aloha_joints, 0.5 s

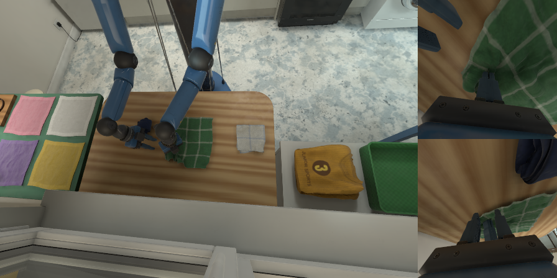R joints 1 22 75 29 -94 -85, 574 -122 192, 3 48 -88, -100 7 0, 33. L joints -23 31 57 4 -80 60, 593 -19 153, 9 -12 -99, -61 78 -15, 2. Torso joints 673. Base. Camera 812 276 1028, -31 -14 -94, -8 99 -12
[-0.399, 0.542, 0.992, 0.078, -1.405, 1.054, 0.02, 0.026, 0.376, 1.303, 0.499, -1.646, -1.482, 0.36, 0.673, 0.000, 0.000, 0.000]

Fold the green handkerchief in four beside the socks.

[-0.427, 0.674, 0.752, 0.009, -1.422, 1.089, 0.02, 0.030, 0.324, 1.392, 0.495, -1.696, -1.495, 0.36, 0.672, 0.000, 0.000, 0.000]
